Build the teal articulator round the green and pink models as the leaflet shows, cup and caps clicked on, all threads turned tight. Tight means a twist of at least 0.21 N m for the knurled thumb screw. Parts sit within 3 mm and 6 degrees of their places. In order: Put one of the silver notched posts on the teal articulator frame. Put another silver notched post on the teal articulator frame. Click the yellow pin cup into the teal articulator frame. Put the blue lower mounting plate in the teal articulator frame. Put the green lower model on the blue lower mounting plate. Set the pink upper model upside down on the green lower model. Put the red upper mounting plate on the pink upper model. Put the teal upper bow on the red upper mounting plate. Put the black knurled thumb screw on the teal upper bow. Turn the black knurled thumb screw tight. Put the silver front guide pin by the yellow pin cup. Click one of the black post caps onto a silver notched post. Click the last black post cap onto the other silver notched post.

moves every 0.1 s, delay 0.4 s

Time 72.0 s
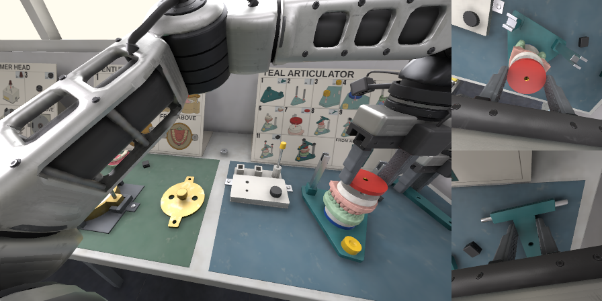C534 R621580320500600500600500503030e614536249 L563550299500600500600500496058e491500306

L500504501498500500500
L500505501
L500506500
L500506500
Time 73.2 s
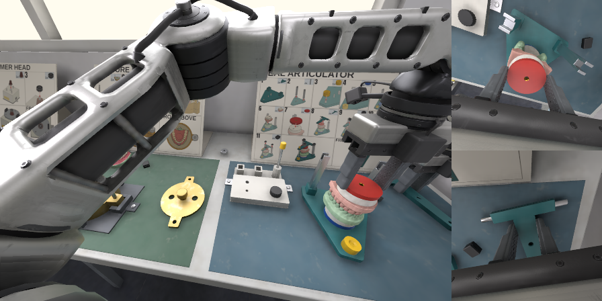C534 R621580320500600500600500503030e614536249 L563554300500600498600500497058e491502307

hold
L500500500500500500514
hold
R500500500
R499488500 L499491500
R497472499 L496479499
R489458497500502500500 L482471498
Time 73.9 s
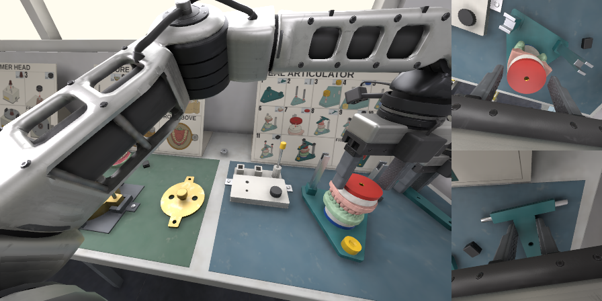C534 R621580320500600500600500503030e614536249 L563554300500600498600500497072e491502307

R480452495500504500500 L465470498
R468451493500505500500e499472498 L454472499e457480511
R459453490500506500500e499462494 L450474498
R455457488499508500500e496459492 L449475497501500500500
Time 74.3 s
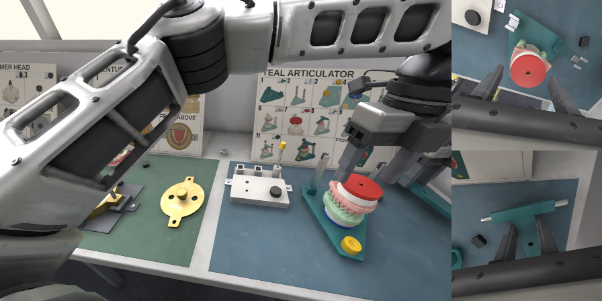C534 R619570319500600500600500502030e613532249 L559546299500600498600500497072e488498307

R451462488499508501500e492458494 L449475498
R446472487500509501500e491467497 L453477498
R441482485500510500500e490474499 L458480498500500501500
R441494485500510501500e490481502 L468485498
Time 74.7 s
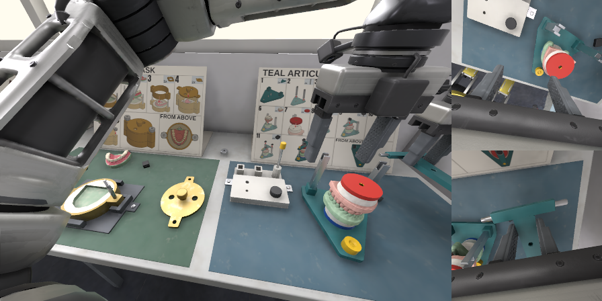C534 R603550316501600500600499492030e612517248 L539535299501600499600499497072e468491311

R443502486500510501500e490487505 L478490499
R457510490499507501500 L489495499
R473514494499504501500 L496498500
R487512497500502501500
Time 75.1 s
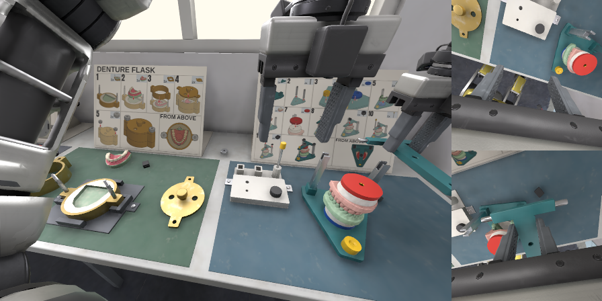C534 R578541310501600501598499478030e609505247 L521526298501600500600499497072e452488312

hold
hold
hold
hold
